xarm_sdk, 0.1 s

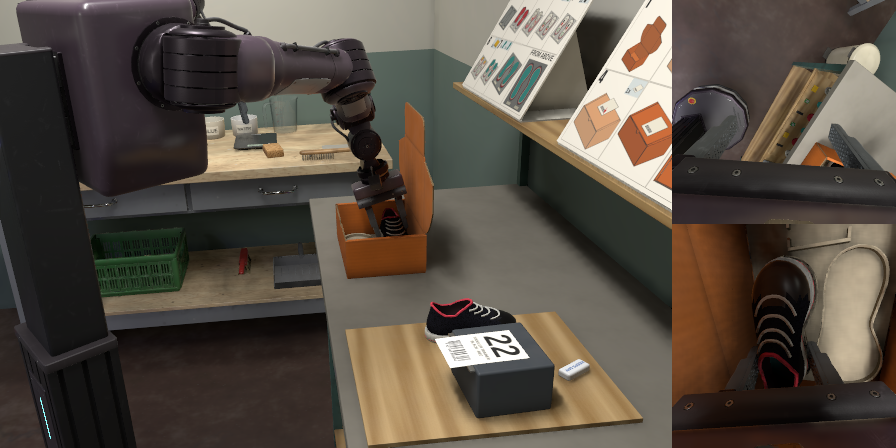R 611 -20 898, 22 -15 -96, -79 55 -26, 54. L 406 331 1115, 19 0 -98, 97 -17 19, 110. Base. Camera -344 -997 1449, 59 72 -37, 76 -64 -5
right.set_servo_cartesian([611.0, -20.0, 898.0, -164.7, 0.0, -125.1])
right.set_gripper_position(417)
left.set_servo_cartesian([406.2, 330.5, 1114.8, 169.1, -1.8, 80.4])
left.set_gripper_position(850)
base.move(0.0, 0.0, 0.0)

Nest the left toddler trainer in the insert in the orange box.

right.set_servo_cartesian([609.9, -19.8, 893.0, -164.7, -0.1, -125.1])
right.set_gripper_position(341)
left.set_servo_cartesian([406.3, 330.7, 1114.8, 169.1, -1.8, 80.4])
